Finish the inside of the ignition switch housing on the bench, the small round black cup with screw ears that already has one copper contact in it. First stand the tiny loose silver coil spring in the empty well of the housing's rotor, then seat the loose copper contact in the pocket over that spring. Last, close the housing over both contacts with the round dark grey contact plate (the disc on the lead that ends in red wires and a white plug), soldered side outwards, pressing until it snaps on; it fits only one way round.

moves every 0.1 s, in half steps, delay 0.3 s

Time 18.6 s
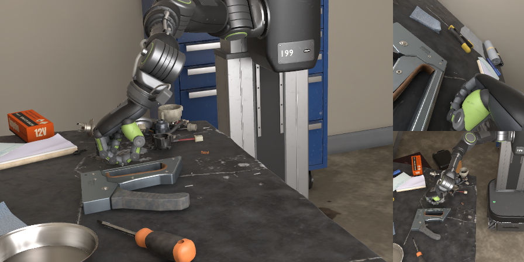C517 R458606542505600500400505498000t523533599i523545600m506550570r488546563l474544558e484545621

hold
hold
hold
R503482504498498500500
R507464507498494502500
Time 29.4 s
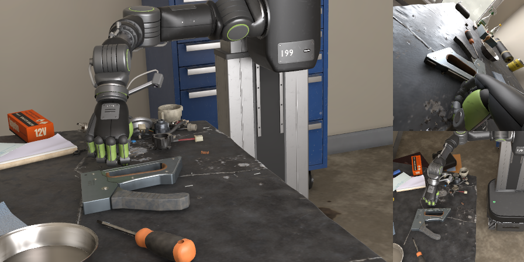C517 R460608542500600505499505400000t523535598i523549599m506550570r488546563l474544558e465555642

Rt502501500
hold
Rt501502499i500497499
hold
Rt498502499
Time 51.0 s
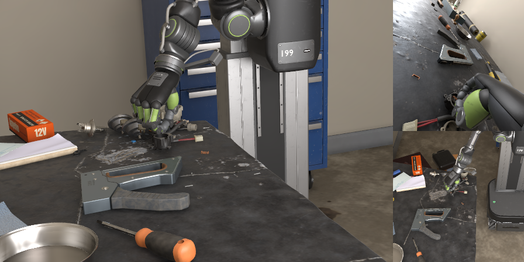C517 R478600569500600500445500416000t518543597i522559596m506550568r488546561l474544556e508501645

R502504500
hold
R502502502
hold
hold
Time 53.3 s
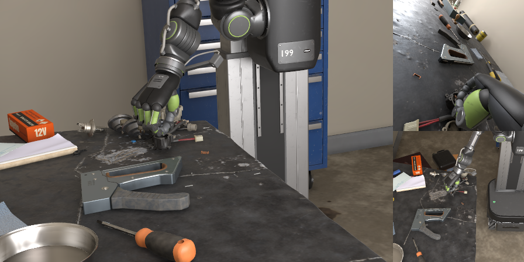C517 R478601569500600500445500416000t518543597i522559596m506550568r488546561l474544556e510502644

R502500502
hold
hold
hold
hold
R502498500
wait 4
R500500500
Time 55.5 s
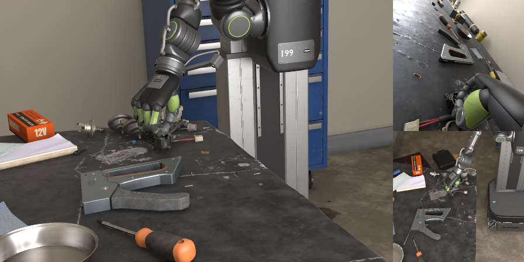C517 R478601569500600500445500416000t518543597i522559596m506550568r488546561l474544556e510502644

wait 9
R502498500
hold
hold
hold
hold
R502498502
hold
hold
hold
hold
hold
hold
R500498500
hold
R500498502
hold
hold
hold
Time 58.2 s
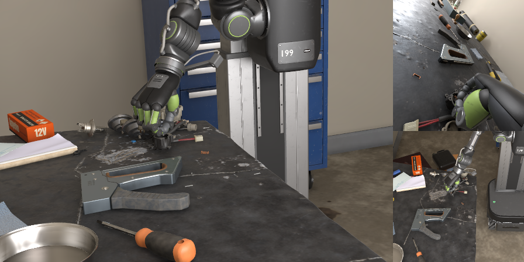C517 R478601569500600500445500416000t518543597i522559596m506550568r488546561l474544556e510502644

hold
R502498500
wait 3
Rt500501500i500499500
Rt500501500i500499500
Rt500499500i500501500
Rt500498499i500502500
Rt500497499i499503500
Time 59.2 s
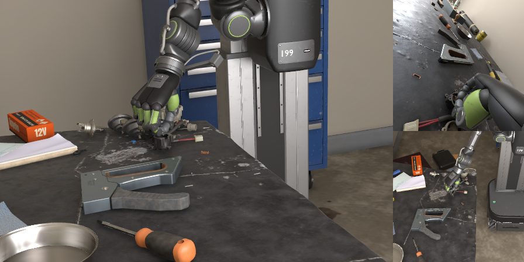C517 R478601569500600500445500416000t518543598i522559596m506550568r488546561l474544556e510502644

Rt500497500i499503501
Rt500496500i499504501m500500501r500500501l500500501
Rm500500502r500500502
hold
Rr500500502l500500501
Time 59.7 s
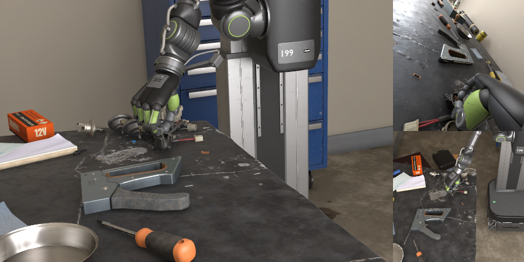C517 R478601569500600500445500416000t518540597i522561596m506550568r488546561l474544556e510502644

Rm500500501
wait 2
R502494502
R502488502
R502482502
R502480502500498500500
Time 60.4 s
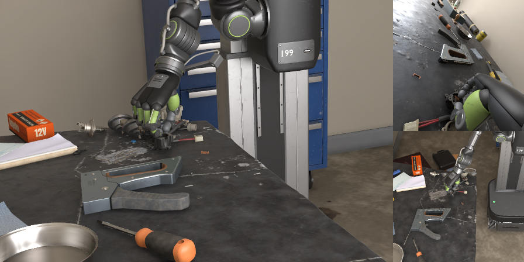C517 R478601569500600500445500416004t518537597i521565597m506550570r488546564l474544558e510502644

R504480499500492500500e485496518
R508482497500486500500e492496513
R512484496500482500500e501496508
R513482494500478500500e507496505
R513482494500476500500e509498503
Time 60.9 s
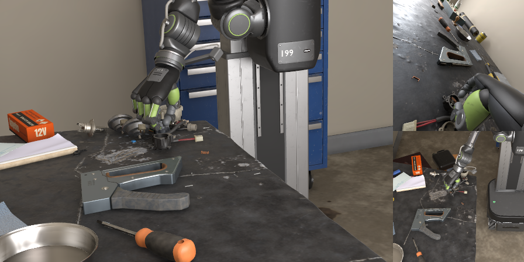C517 R478598569500600500446500416004t518537597i521565597m506550570r488546564l474544558e506501648

R513486492500474500500e502500502
R515492492500472500500e494502499
R515496490500468500500e487504496
R517498489500462500500e481506495
R518498487500458498500e475510494
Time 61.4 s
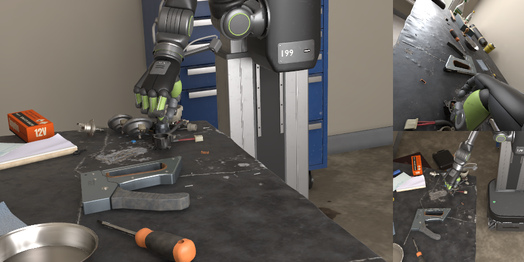C517 R481594568500600500463500407004t518537597i521565597m506550570r488546564l474544558e508500650

R518498487500458498500e471512494
R518500487500458498500e467514493
R518500487500458498500e465516493
R518500487500458498500e468516489
R519500489500460500500e479516483
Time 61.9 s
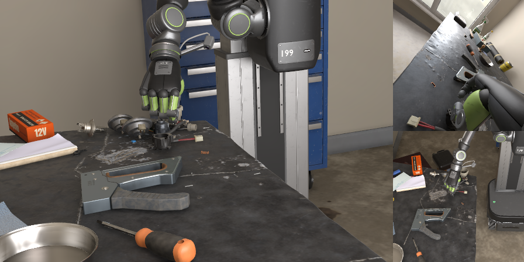C517 R484593565501600500491500400004t518537597i521565597m506550570r488546564l474544558e503501648

R519500489500460500500e490514475
R519500489500460498500e498516470
R518500487500458498500e495520468
R518500487500458498500e490522471
R519502489502460498500e482526474
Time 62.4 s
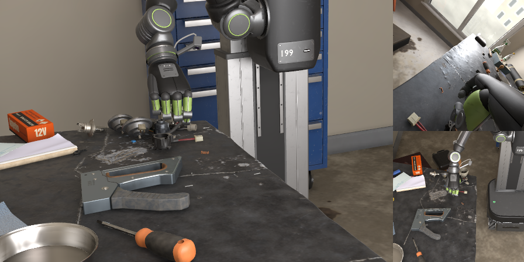C517 R488594562502600501526500403004t518537597i521565597m506550570r488546564l474544558e498505645

R517508491502460498500e480528473
R515510494502460498500
R513512494502460498500
R513510494502460498500
R515512494502458498500
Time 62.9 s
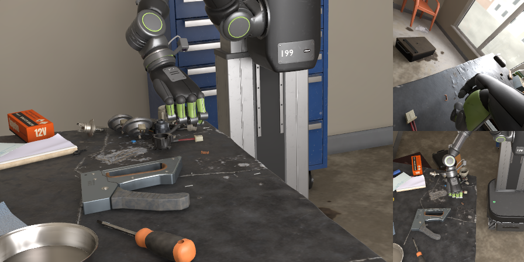C517 R493595558503600503561500421004t518537597i521565597m506550570r488546564l474544558e495510638

R515510494502460500500
R515512494504460499500
R514510496502464498500
R512508496502470498500
R510504499502476500500
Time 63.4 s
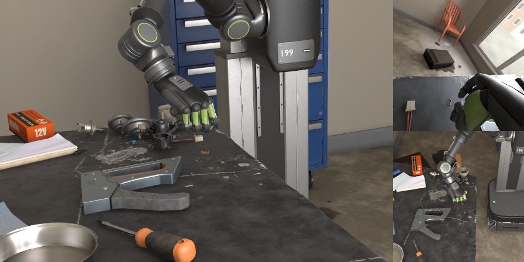C517 R496598557503600505583500445004t518537597i521565597m506550570r488546564l474544558e492519630

R508504499502480500500
R506504499500486500500
R504502499500492498500
R502498502
R500498502500500500500
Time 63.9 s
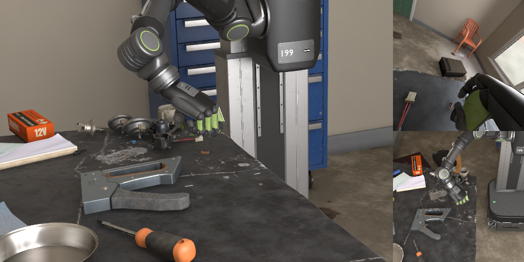C517 R499600556502600508595501469004t518537597i521565597m506550570r488546564l474544558e493527624

hold
R502498502
hold
R502498502t501497500i500503500
R502504502t500493500i499506500
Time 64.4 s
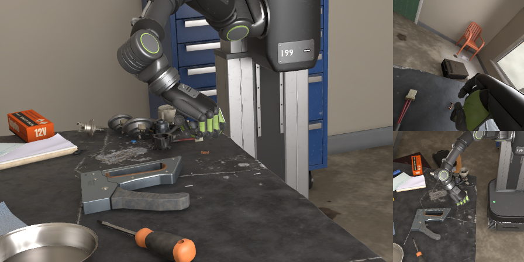C517 R499601555502600508597500474004t518537597i521565597m506550570r488546564l474544558e493528623

R502512500500500502500
R502516500
R502514500501500504500
hold
hold
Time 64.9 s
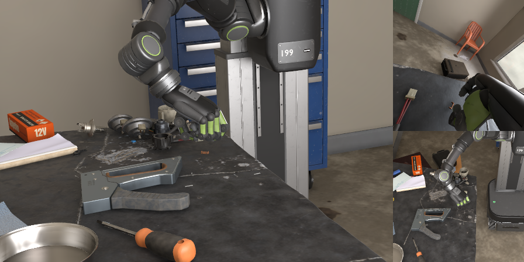C517 R499602555502600509597501474011t518532597i520569597m506550570r488546564l474544558e493529622

hold
R500508502
R500516502
R500518502
R502512502
R503508504
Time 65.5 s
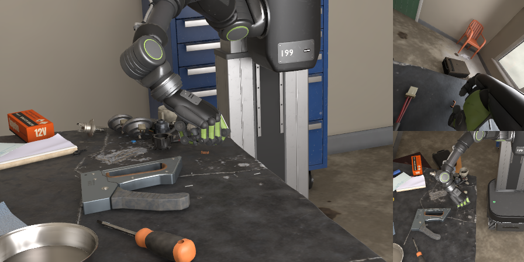C517 R499604555500600509597502474014t518530597i520571597m506550570r488546564l474544558e493529622

R501504504
R500504502
hold
hold
hold
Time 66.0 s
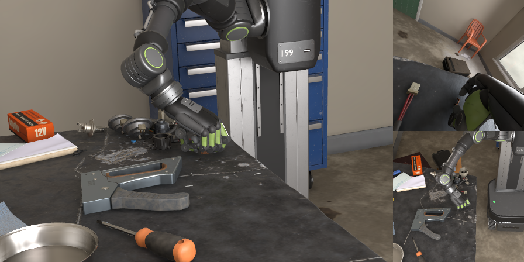C517 R500608555500600509597502474014t518530597i520571597m506550570r488546564l474544558e493531621

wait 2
Rt500502500i500498500
Rt500505500i500496500
Ri500496500
Ri501495500
Ri501495499
Ri501495499
Rt500502500i500495499
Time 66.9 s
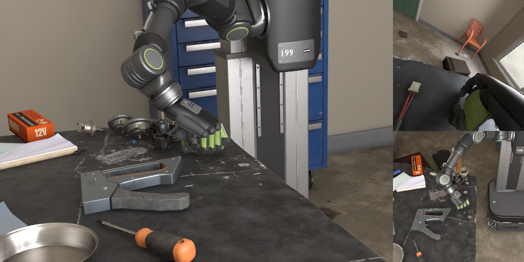C517 R499608555500600509597502474009t518534597i521568597m506550570r488546564l474544558e493531621

Rt500502500i500496499
Rt500499499i500499499
R500500502t501501498i501498498m500500498r500500498l500500499
Rm500500497l501500498
Rt500503499i500498499r500500498
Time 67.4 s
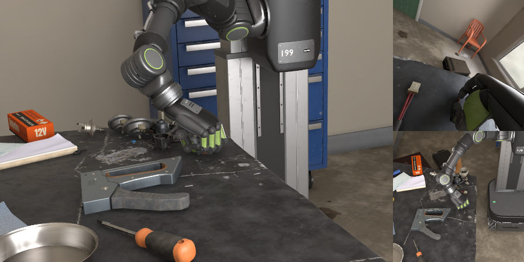C517 R499608555500600509597502474004t518535598i521562597m506550570r488546564l474544558e493531621

Rm500500497r500500498l501500498
Rr500500498l500500498
Rm500500497r500500498
Rt501502499r500500498
hold
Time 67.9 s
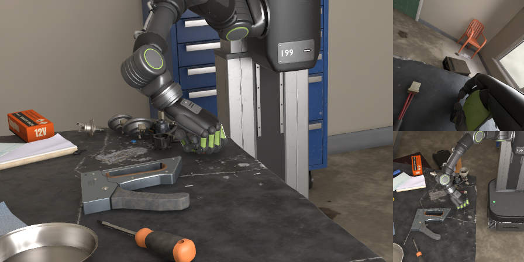C517 R499608555500600509597502474004t518535596i522562596m506550567r488546561l475544556e493531621

hold
hold
Rt500502500r500501499l500501499
Rt500501500
Rm500500501
Rr500500501
